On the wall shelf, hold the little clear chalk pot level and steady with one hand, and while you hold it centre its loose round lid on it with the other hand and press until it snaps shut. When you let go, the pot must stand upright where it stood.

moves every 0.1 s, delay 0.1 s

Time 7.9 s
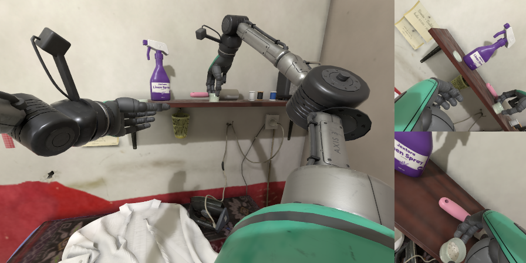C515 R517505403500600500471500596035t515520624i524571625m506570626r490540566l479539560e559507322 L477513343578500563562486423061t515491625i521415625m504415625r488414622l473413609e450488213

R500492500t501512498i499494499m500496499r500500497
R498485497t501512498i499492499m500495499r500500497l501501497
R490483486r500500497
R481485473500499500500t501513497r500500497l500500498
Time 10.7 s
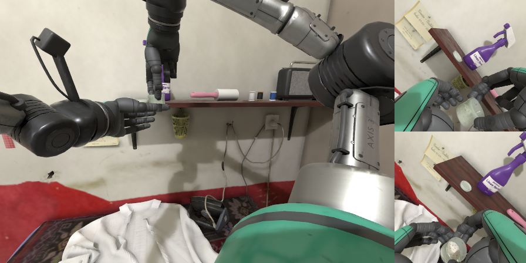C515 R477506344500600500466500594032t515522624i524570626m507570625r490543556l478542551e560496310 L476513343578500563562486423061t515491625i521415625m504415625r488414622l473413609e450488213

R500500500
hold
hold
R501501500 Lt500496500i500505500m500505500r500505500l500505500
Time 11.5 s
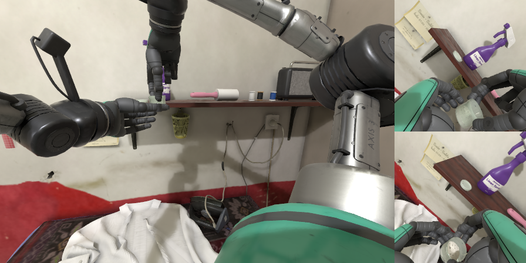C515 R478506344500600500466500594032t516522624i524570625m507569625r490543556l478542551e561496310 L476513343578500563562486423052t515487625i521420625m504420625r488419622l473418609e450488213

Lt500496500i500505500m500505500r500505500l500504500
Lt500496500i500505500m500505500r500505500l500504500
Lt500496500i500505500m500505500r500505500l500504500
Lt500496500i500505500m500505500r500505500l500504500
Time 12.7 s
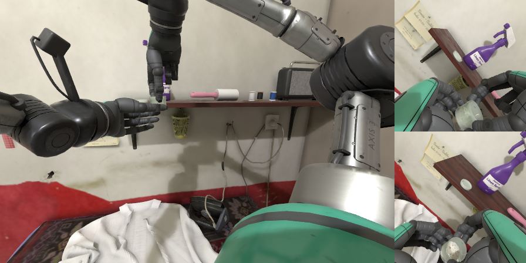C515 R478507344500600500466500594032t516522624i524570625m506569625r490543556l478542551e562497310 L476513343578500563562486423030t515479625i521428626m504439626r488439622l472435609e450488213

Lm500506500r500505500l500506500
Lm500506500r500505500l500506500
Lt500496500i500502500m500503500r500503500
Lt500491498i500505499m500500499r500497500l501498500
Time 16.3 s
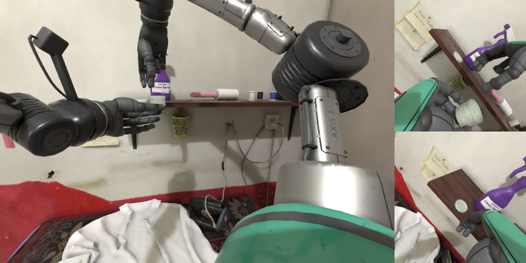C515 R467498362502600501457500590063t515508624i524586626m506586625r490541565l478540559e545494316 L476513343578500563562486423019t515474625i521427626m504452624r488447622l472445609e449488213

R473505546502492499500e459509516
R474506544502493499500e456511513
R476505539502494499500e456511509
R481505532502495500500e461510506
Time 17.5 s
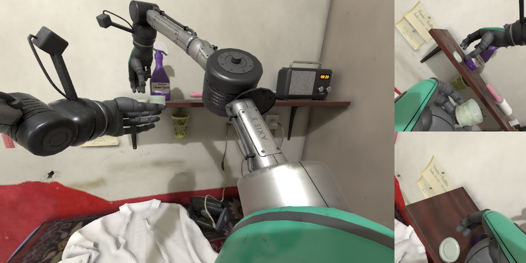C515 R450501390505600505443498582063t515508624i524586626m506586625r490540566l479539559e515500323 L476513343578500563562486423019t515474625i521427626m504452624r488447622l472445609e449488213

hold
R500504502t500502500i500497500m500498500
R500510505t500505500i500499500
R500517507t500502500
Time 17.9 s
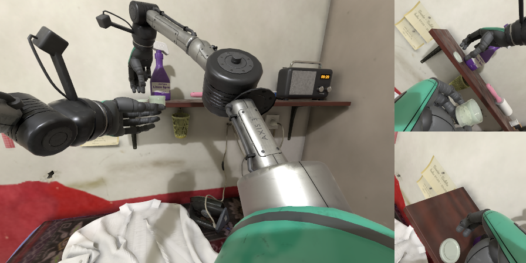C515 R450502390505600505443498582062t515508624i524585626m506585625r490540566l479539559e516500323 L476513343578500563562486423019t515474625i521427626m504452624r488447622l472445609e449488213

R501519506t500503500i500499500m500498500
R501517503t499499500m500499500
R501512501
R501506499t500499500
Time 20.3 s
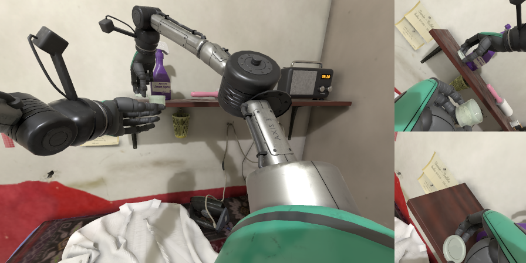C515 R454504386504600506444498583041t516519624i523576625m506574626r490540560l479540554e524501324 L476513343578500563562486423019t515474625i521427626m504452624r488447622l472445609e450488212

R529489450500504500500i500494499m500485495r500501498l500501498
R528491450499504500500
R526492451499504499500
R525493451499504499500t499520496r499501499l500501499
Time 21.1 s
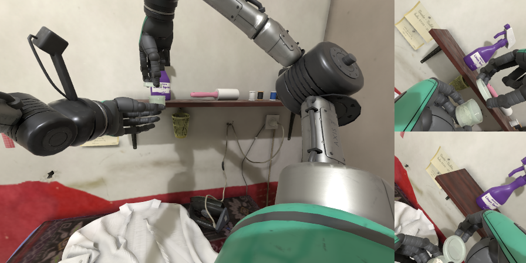C515 R475498348505600506454497589041t515518624i524575625m506573626r490542557l478542551e552499319 L476513343578500563562486423019t515474625i521427626m504452624r488447622l472445609e449488213

R507507487499501500500
R502505496
hold
hold
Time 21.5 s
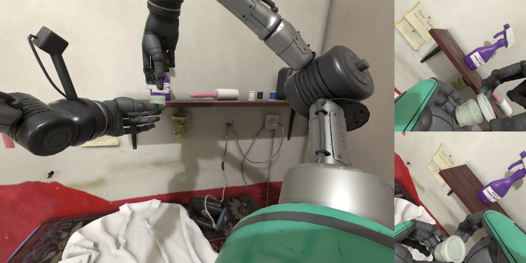C515 R478500343505600505455498589041t515518624i524575625m506573626r490542556l478542551e556500318 L476513343578500563562486423019t515474625i521427626m504452624r488447622l472445609e449488213

hold
R500500499
hold
R499501501501500498500
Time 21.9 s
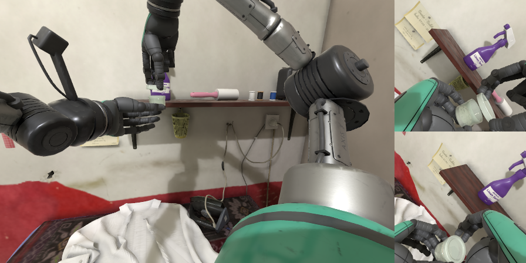C515 R478500343505600505455498589041t515518624i524575625m506573626r490542556l478542551e556500319 L476513343578500563562486423019t515474625i521427626m504452624r488447622l472445609e449488213

R499503503504500496500
R498506503505500496500
R499507501
R500506499
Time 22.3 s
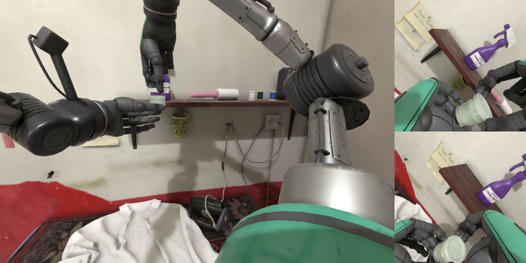C515 R477502344509599509455496589041t515518624i524575625m506573626r490542556l478542551e555500318 L476513343578500563562486423019t515474625i521427626m504452624r488447622l472445609e449488213

R501505499
R500504500
R500504501
R500504500
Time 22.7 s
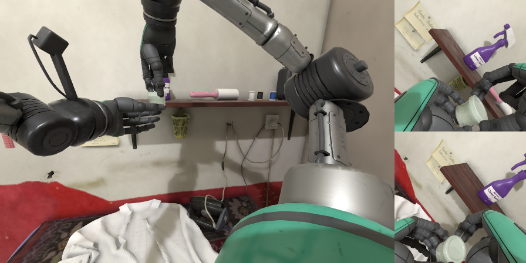C515 R477504344509599510455496589041t515518624i524575625m506573626r490542556l478542551e556501319 L476513343578500563562486423019t515474625i521427626m504452624r488447622l472445609e449488213

R500504500
R500503500
hold
hold
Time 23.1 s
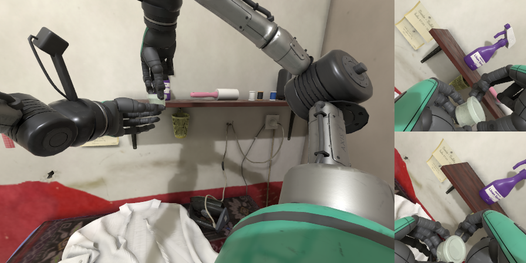C515 R477505344509599510455496589041t515518624i523575625m506573626r490542556l478542551e557502319 L476513343578500563562486423019t515473625i521427626m504452624r488447622l472445609e449488213

hold
hold
Lt502483496i500515497
Rt500518497i499496500m500487496r500501499 Lm500502499
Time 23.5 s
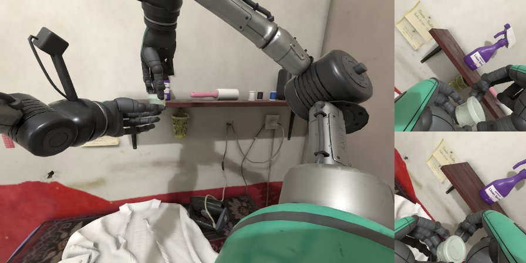C515 R477505344509599510455496589041t515518624i523575625m506573626r490542556l478542551e557502319 L476513343578500563562486423019t515473625i521427626m504452624r488447622l472445609e449488213

R500500499t500507499i500498500m500494499 Lt502482495
Rt500499500i500501500m500501500r500499500
Rr500499500
R500500500t500499500i500502500m500502500 Lt502482495i498516497
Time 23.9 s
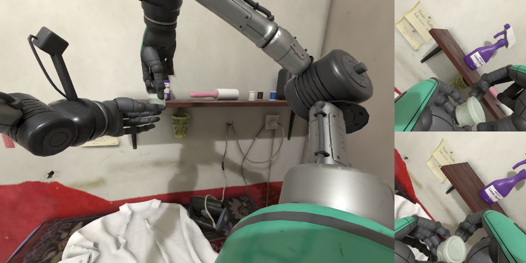C515 R477505344509599510455496589044t515516624i523576625m506574626r490542556l478542551e557502319 L476513343578500563562486423019t514473625i522427626m504452625r488447622l472445609e449488213

Rt500498500i500503500m500502500
Rt500496500i500505500m500505500r500500501
Rt500496500m500506499r500500503l500500503
Rt500498500i500502500r500499504l500499504
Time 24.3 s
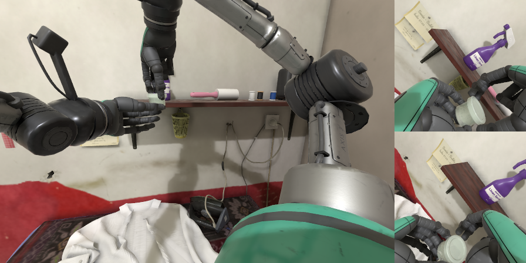C515 R477505344509599510455496589051t515513624i523580625m506579626r490542557l478542551e556502319 L476513343578500563562486423019t514473625i521426627m504452625r488447622l472445609e449488213

R500497499r500499507l501498506
R500493499r500499505
R500489499r500499504l500500502
R500487500r500500502l500500502
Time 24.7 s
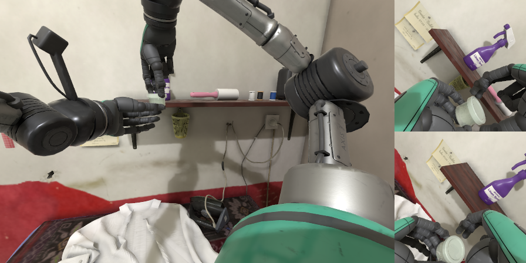C515 R477503344509599509455496589054t515512624i523581625m506582625r490540564l479540558e556501319 L476513343578500563562486423019t514473625i521426627m504452625r488447622l472445609e449488213

R500490500r500500502
hold
hold
R500499500
hold
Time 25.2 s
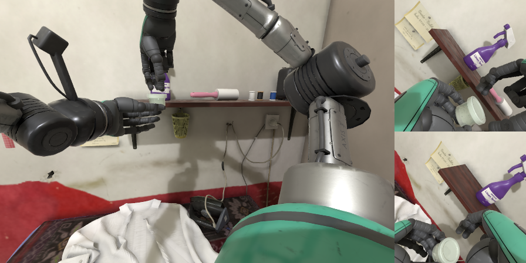C515 R477500344509599510455496589054t515512624i523581625m506582625r490540566l479540559e555499318 L476513343578500563562486423019t514473625i521426627m504452625r488447622l472445609e449488213

Rl500499500
Rt500505500i500496500m500496500
Ri500495500m500495500
R500499500t500505500i500495500m500495500
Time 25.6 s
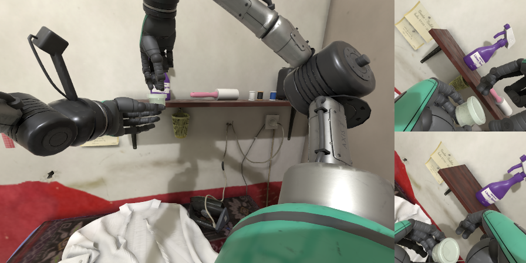C515 R477500344509599510455496589050t515514625i523579625m506580625r490540566l478539559e555499318 L476513343578500563562486423019t514473625i521426627m504452625r488447622l472445609e449488213

R500499500499500501500t500504500i500495500m500495500
R501500500498500502500t500504500i500496500m500495500
R501501500497500502500t500504500i500496500m500495500
R501500500497500502500t500504500i500496500m500495500
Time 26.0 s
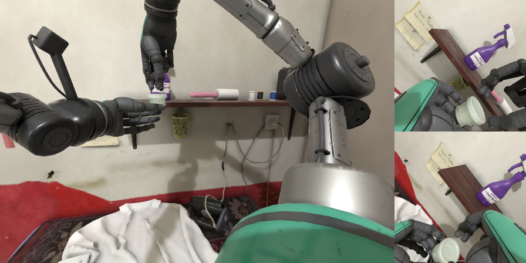C515 R477500344508599508455496589038t515520625i523573625m506573625r490540566l478539559e555499318 L476513343578500563562486423019t514473625i521426627m504452625r488447622l472445609e449488213

R501500500498500502500t500504500i500496500m500495500
R501500500498500503500t500505500i500496500m500495500
R501501500498500503500t500505500i500496500m500495500
R501501500498500502500t500505500i500496500m500495500
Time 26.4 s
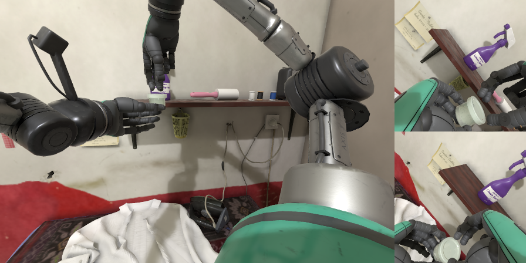C515 R478500344504600504455498589027t515525625i523568625m506567625r490540566l478539559e556501319 L476513343578500563562486423019t514473625i521426627m504452625r488447622l472445609e449488213

R501501500498500502500t500505500i500496500m500495500
R500500500498500502500t500505500i500496500m500495500
R500500500498500502500t500505500i500496500m500495500
R500501500498500502500t500505500i500496500m500495500
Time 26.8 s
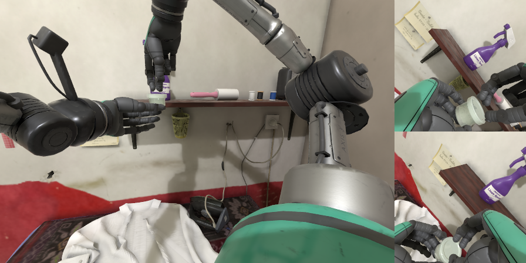C515 R478501344501600502455499589015t515531625i523563625m506560625r490540566l478539559e557502319 L476513343578500563562486423019t514473625i521426627m504452625r488447622l472445609e449488213

R501502500t500505500i500496500m500495500
R501502500t500505500i500496500m500495500
Rt499505500i500496500m500495500
Rt499505500i500496500m500496500
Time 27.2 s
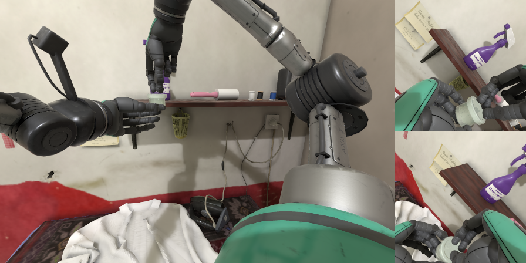C515 R478501344500600500455500589004t516537625i523558625m506554625r490540566l478539559e557503320 L476513343578500563562486423019t514473625i521426627m504452625r488447622l472445609e449488213

Rt500505500i500495500
Rt500504500i500495500
Rt500502499i500499500
R500502500t501507497i500498499m500496498r500500499 L500499500
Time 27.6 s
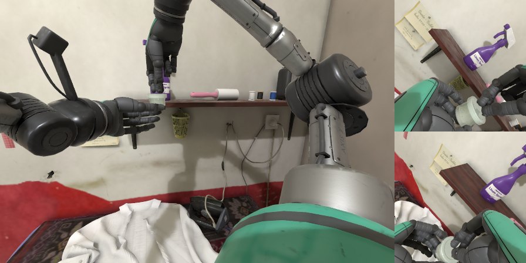C515 R478501344500600500455500589000t515541625i524553626m506552626r490540566l478539559e558503320 L476513343578500563562486423019t514473625i521426627m504452625r488447622l472445609e449488213

R500504500t501512496i499496498m500494497r500500497l501501498 L500498500
R500505500t501512496l501501497 L500497500e492502499
R500506500t501512496m499494497r500500497 L500495500t502480494i500517496m500503498l501501500
R499508500t501512495i499495498r500500497l501500498 L500493500t503479494i500518496
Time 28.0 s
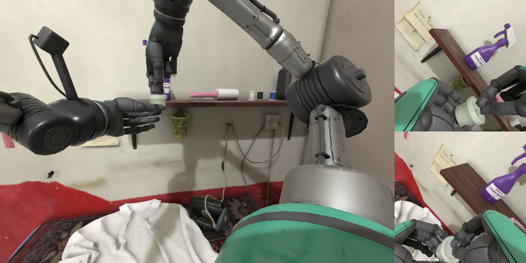C515 R478502344500600500455499589000t515544624i524552625m507551625r490540563l479540557e558504320 L476513343578500563562486423019t514473625i521426627m504451625r488447622l472445609e448489213

R499511500r500500497l501500498 L500492499e492502498
R500512500r500500497l500500498 L500490499e490503498
R500513500r500500497l500500498 L500489499
Ri499497499l500500498
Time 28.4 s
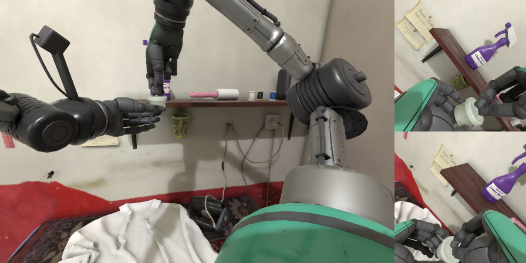C515 R478503344499600501455499589000t515544624i523551624m506549625r490540560l479540554e559504321 L476513343578501563562485423019t512471624i522425627m503449625r488447622l473446609e445490213

Rr500501498l500501498
R500510501 L500491500
R500507501 L500493500
R500504501r499501499l500501499 L500496500e493503500
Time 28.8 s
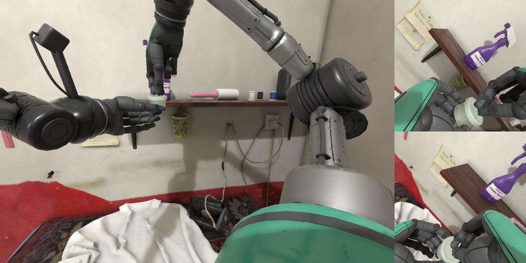C515 R478503344498600501455498589000t515543624i523551624m506549624r491541558l479541552e559504321 L476512343578501563562485423019t511471624i522425627m503449625r488447622l473446609e445490213

R499501500 L499499500e491504500
R499499500 L499502499e493503501
R499496500r500501499 L499503499e496502501
R500496500 Le497502501
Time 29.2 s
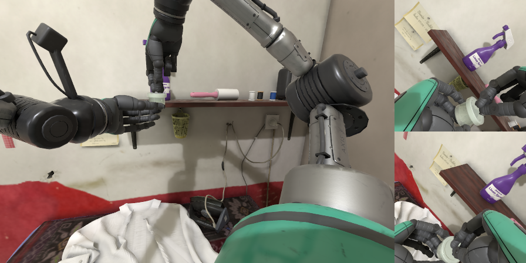C515 R478501344500600500455500589000t515544624i523551624m506550625r490542557l478541551e558503320 L476512342578499563562486423018t513471624i522425627m504450625r488447622l473446609e443491213

Rt501512496r500501499 L501505500
Lt503482495i498518496r500501500
Lt502486497i498516497m500502500
Rr500501500
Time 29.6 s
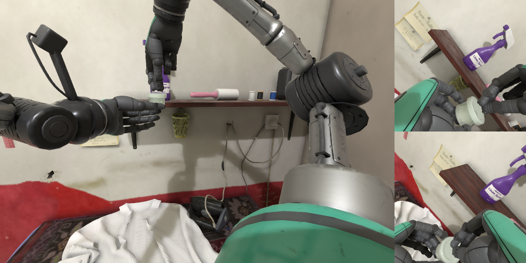C515 R478501344500600500455500589000t515545624i524552625m506550625r490542556l478542551e557502320 L476512343578499563562486423018t514472625i522425627m504452624r488448622l473446609e442491213

Lt502485496
Rm500494497 Lt502484496i499516497m501502499r500501500l500501500
Rt501510496m500495497r500500499l500501499 L500502500
Rt500503499i499500500m500498499
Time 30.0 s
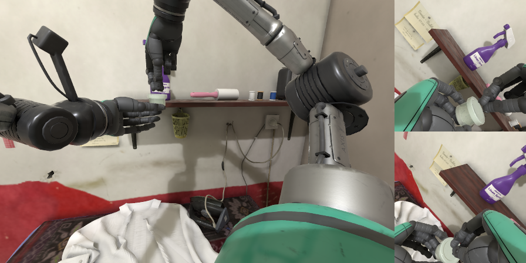C515 R478501344500600500455500589000t515545624i524552625m506550625r490543556l478542551e557502320 L476513343578500563562486423018t514472625i522426627m504452625r488449622l473446610e442491213

Rt500502499i499500500m499499500r500499501l501499501
Ri500499500r500499503l501498503
Rm500498499r500499504
Rl500499502
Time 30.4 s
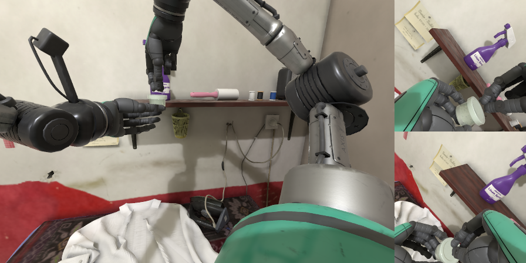C515 R478501344500600500455500589000t515543624i524553625m505551626r490542558l479541553e557502320 L476513343578500563562486423018t514472625i522426627m505452625r488449622l473447609e442492213

Rt500501499i500500499m500500499
R500499500t500490501i501510501m500511501r500500502l500500502
R500498500t500475501i502520501m500524502r500499505l500500502
R500498500500501500500t500470500i500522500m500525500l501498503
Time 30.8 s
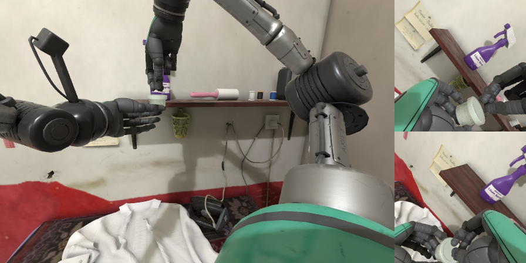C515 R478500344500600500455500589005t516538624i524559626m506557626r490541561l478540555e557502320 L476513343578500563562486423018t514472625i522426627m505452625r488449622l473447609e442492213

R500499500500502500500i499519499m500519498r500499504l501498503
R500500500500503500500
R500500500500503500500m500505500
R500499499500503500500l500501501
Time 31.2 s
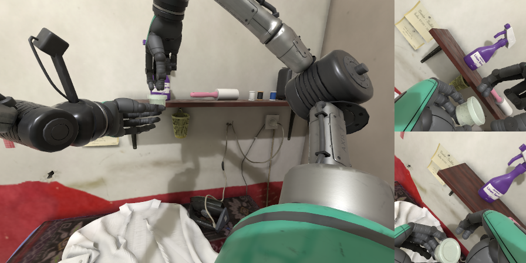C515 R478500344500600500457500591054t515512624i524581625m506581625r490540565l479538558e557502319 L476513343578500563562486423018t514472625i522426627m505452625r488449622l473447609e442492213

hold
R500500500500502500500
R500500500500502500500l500500501
R500500500500503500500
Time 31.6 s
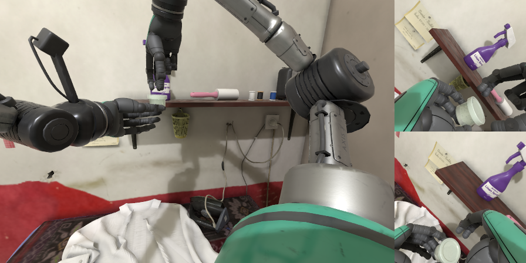C515 R478500344500600500460500592055t515511624i524582625m506582625r490540566l479539559e556501319 L476513343578500563562486423018t514472625i522426627m505452625r488449622l473447609e442492213

R500500500500503500500
R499500500500503500500
R499499500500502500500
R500499500500502500500
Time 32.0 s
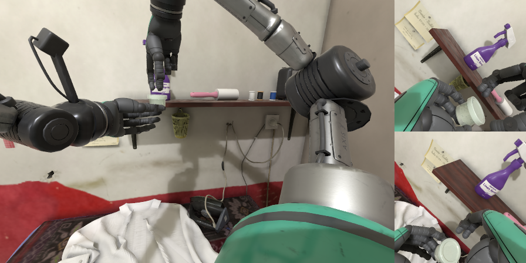C515 R478500344500600500464500593055t515511624i524582625m506582625r490540566l479539560e556501318 L476513343578500563562486423018t514472625i522426627m505452625r488449622l473447609e442492213

R500501500500502500500
R500505500
R500508500
R500510500e505503500
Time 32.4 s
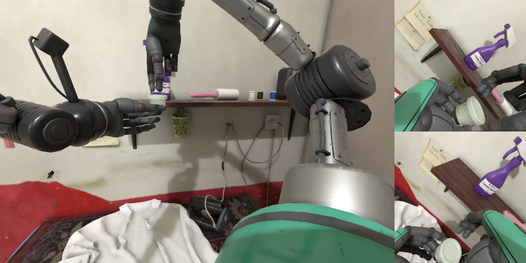C515 R478501344500600500466500594055t515511624i524582625m506582625r490540566l479539560e556500318 L476513343578500563562486423018t514472625i522426627m505452625r488449622l473447609e442492213

R500511500e506502499
R500509499
R500507499
hold
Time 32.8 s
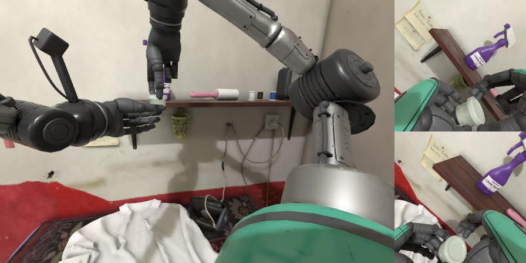C515 R478505344500600500466500594055t515511624i524582625m506582625r490540566l479539560e558502318 L476513343578500563562486423018t514472625i522426627m505452625r488449622l473447609e442492213

hold
hold
Rt500505500i500495500m500495500
Rt500506500
Ri500495500m500495500
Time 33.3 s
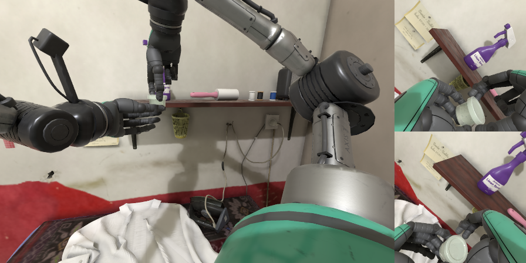C515 R478506344500600500466500594050t516514624i524579625m506579625r490540566l479539560e558502319 L476513343578500563562486423018t514472625i522426627m505452625r488449622l473447609e442492213

Rt499504500i500495500m500495500
Rt499499500i500495500m500495500
Ri499500500m500499500
Rt501507500i499498500m500498499l500500499
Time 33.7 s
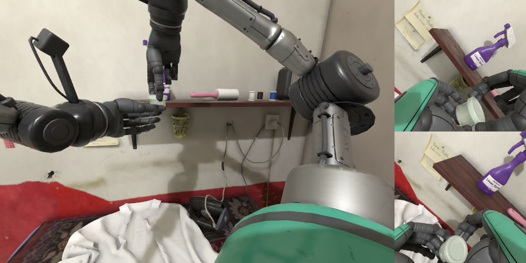C515 R478506344500600500466500594045t515515624i524575625m506575626r490540566l479539560e558502319 L476513343578500563562486423018t514473625i522426627m505452625r488449622l473447609e442492213

Rt501517498i499495499m500495498r500500497l501500497
Rt501521496i499490498m500490497
Rr500500497l501501497
Rt501520496i499488498m500489497r500500497l501500497
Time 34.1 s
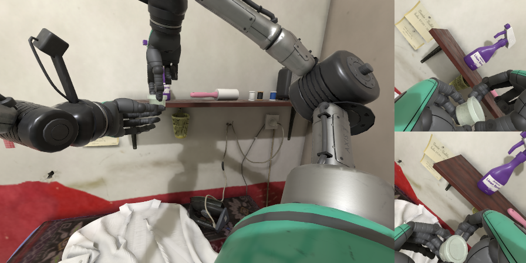C515 R478506344500600500466500594041t515518624i523575625m506574625r490540563l479539557e558502319 L476513343578500563562486423018t514473625i522426627m505452625r488449622l473447609e442492213

R500499500r500500497l500500498
R500498500r500500497l500500498
R500497500
Rr500501497l500501498
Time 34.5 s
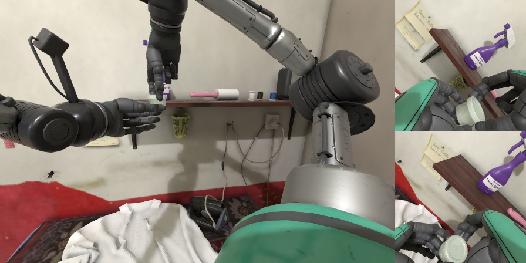C515 R478506344500600500466500594041t515518624i524574625m506574625r491540560l479539554e558502319 L476513343578500563562486423018t515473625i522426627m505452625r488449622l473447609e442492213

Lt501483495i498517496m500502499
Lt501481495m500503499
Rr499501499l500501499 Lt501479494i498519496
hold
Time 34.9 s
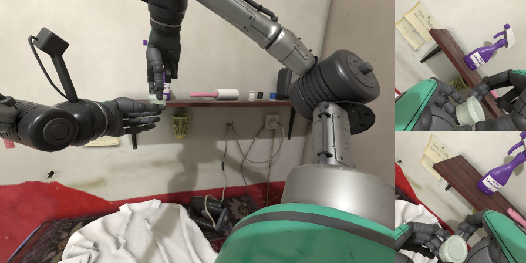C515 R478506344500600500466500594041t515518624i524574625m506574625r491541557l479540552e558502319 L476513343578500563562486423018t515472625i522426627m504453625r488449622l473447609e442492213

Lt501482495i499516497
Rt502520496r500501499l500501499 Lt501492498i500507499m500501499
R500500500 Lt500501500i500499500m500499500
Lt500501500r500499500l500499500
Lt500502500i499499500m500498500r500497500l500497500
Lt500502500i500498500m500497500r500496500l500496500
Lt500504499i500496499m500494500r500494500l500494500
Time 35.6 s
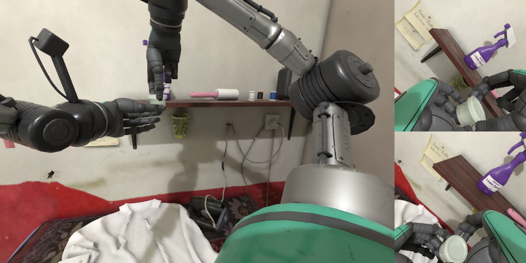C515 R478506344500600500466500594041t515518624i524574625m506573625r490542556l478542551e558502319 L476513343578500563562486423022t515475625i522424627m504452625r488448622l473446609e442492213

Lt500507500i499494499m500485501r500487500l500490500
R500499499 Lt500510499i499492498m500474501r500483500l500483500
R500492499 Lt500513500i499490499m500474500r500481500l499483501
R501484500 Lt500508500i500494500l500484500
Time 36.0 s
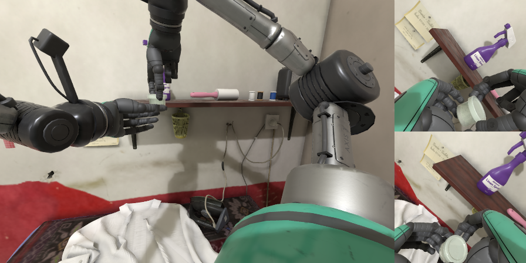C515 R478506344500600500466500594041t515518624i524574625m506573625r490542556l478542551e558502319 L476513343578500563562486423040t515482625i521417626m504435626r488434622l473433610e442492213

R506478509 Lt500503500i500499500r500489500l500488499
R514478520500501500500 Li500503500
R523485533 Li500504500m500499500
R529495542500501500500 L501500500i500505500
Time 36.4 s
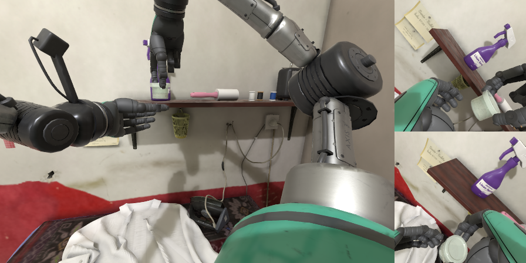C515 R480498348500600500466500594041t515518624i524574625m506573625r490542556l478542551e557499317 L476513343578500563562486423058t515489624i521413626m504418625r488418622l472416609e442492213

R532501548500501500500
R533502549501502500500
R532501547
R531501546
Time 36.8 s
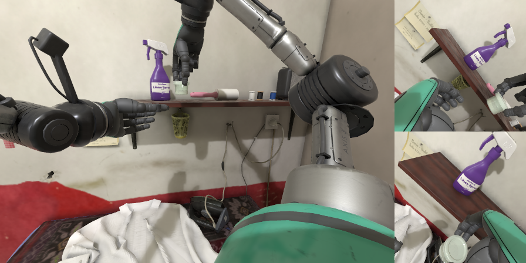C515 R492497366499600500468500595041t515518624i524574625m506573625r490542556l478542551e559504320 L476513342578500563562486423056t515489624i521418626m504418625r488417622l472415609e442491213

R531501546500501499500
R532502546500502499500
R532502546
R531502547501502500500
